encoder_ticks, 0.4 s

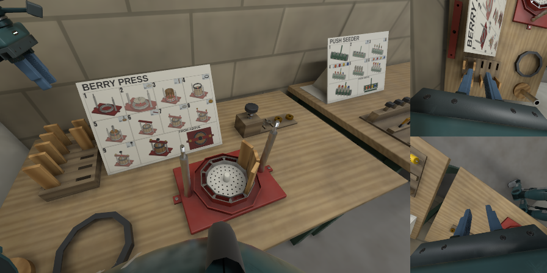R joints 125 67 -110 74 -80 106 -65, 455 -493 284, 0 0 -100, -95 31 0, 33. L joints 123 62 -109 68 111 -100 -61, 497 446 294, 7 -20 -98, -93 -36 0, 27. Torso joints 358. Base. Head 5 43. Camera 112 7 491, 73 6 -68, 8 -100 0
3471,2809,797,2894,1135,3252,1304,33,3442,2748,810,2818,3315,914,1349,27,358,0,0,2048,2100,2538

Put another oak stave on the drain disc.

3472,2808,797,2892,1135,3253,1303,33,3318,2807,771,2885,3294,1089,1354,27,357,0,0,2048,2100,2537
